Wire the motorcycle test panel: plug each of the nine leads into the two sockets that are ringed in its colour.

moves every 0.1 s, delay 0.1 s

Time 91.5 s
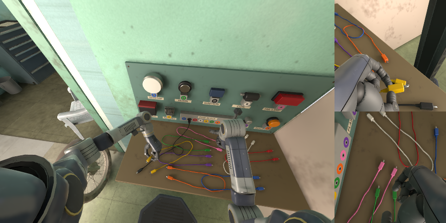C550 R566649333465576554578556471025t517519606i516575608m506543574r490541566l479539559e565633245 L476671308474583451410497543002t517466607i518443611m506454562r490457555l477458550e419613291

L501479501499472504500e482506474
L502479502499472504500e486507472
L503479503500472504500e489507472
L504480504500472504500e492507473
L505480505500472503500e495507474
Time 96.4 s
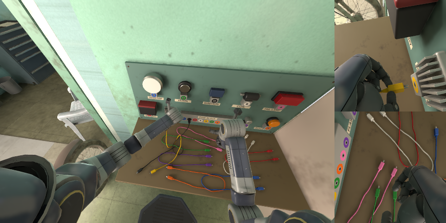C550 R566649333465576554578556471025t517519606i516575608m507543574r490541566l479539559e564633245 L502667366537581545591458501002t517466607i518444611m507455563r490457556l477458550e450620293

L500499505500499500500
L500498504
Lt503480488i505521484
Lt504477486i506524482
Lt505475483i507526478
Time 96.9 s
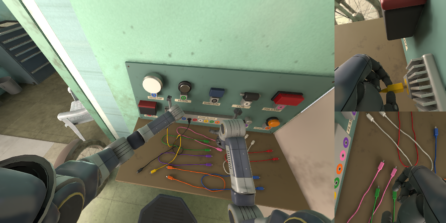C550 R566649333465576554578556471025t517519606i516575608m506543574r490541566l479539559e564633245 L502666370536582545591459503001t516466606i518444611m506455563r490457556l477458550e452618296

Lt505472481i507528476
L499499502t506469476i508531470
L500499503500499499500
L500498506t506470477
L500498509500498500500
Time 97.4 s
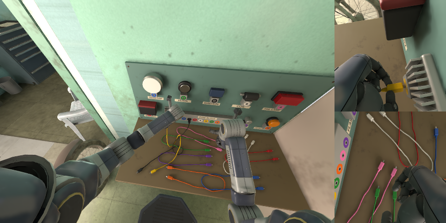C550 R566649333465576554578556471025t517519606i516575608m507543574r490541566l479539559e564633245 L503666370536582545591458503001t516464606i518442611m507455563r490457556l477458550e452617297

L500498512
L500498513500499500500
L499498512
L498498511
Lt508474480i509534470
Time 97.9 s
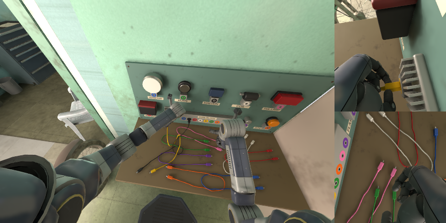C550 R566649333465576555578556472025t517519606i516575608m506543574r490541566l479539559e564633246 L503666373535583544591459505000t513462604i518440611m507455563r490457556l477458550e455615300

R499500501 L497498507
L497498505
hold
hold
L497498505
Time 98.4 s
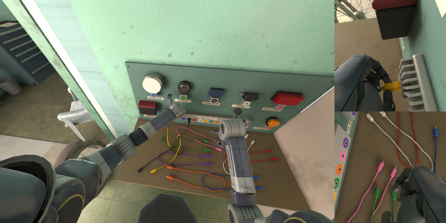C550 R566649333465576554578556471025t517519606i516575608m506543574r490541566l479539559e564633246 L503666373535582545591458505000t513462604i518440611m507455563r490457556l477458550e454615299

hold
R499500500 L499500500500500500500
hold
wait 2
L499499499
hold
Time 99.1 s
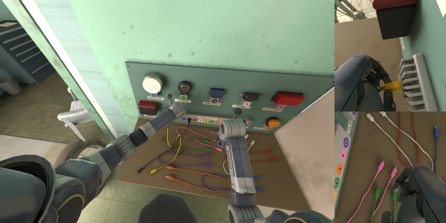C550 R566649333465576554578556471025t517519606i516575608m507543574r490541566l479539559e564633245 L504666372535582545591458505000t514462604i518440611m507455563r490457556l477458550e454616298

hold
hold
hold
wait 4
R505499498 Lt507476483i508531474l501501501
R511499497 Lt505488493i504518486m500501504r500501504
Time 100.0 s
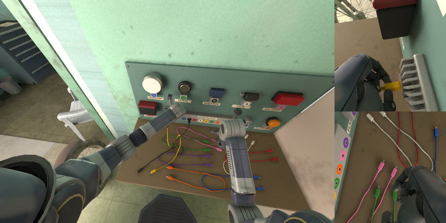C550 R566649333465576554578556471025t517519606i516575608m507543574r490541566l479539559e564633244 L503666372535582545591458505000t514462604i518440611m507455563r490457556l477458550e454616298

R521500496 L497498500t503508502i500496496m500500507r500504505l501503505
R530500495 L495497500t502517503i498485497m500501510r500502509l501502508
R537500494 L493495496501500500500t502519503i498483498
R541499493 L492494487t501515501m500501505r500500504
R539499493 L491490478500502500500t500505499i499496500r500500502
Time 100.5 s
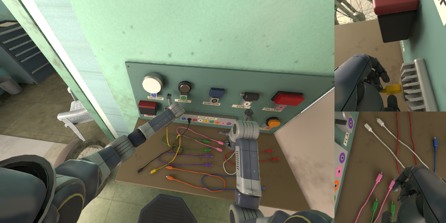C550 R579649331465576554577556472025t517519606i516575608m506543574r490541566l479539559e565633243 L502665371535582545591458505018t516476607i517429608m507456573r490460564l479461558e453617297

R534499494 L491486473501504501500
R524499495 L493480469503509502500i500501500
R514499496 L497476467504514502500i500501500
R506499498 L506476467505520503500e485510482
R502499499 L515477468506524504500e488507486
